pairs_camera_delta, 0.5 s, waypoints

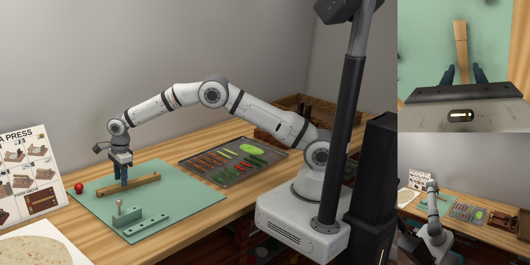R -293 177 1670, -4 92 40, -58 -35 74, 44. Base. Camera 890, 4 -92 -40

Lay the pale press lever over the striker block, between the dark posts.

position x=+0 y=+25 z=+11 | base forward=+0 left=+0 turn_left=+0.0
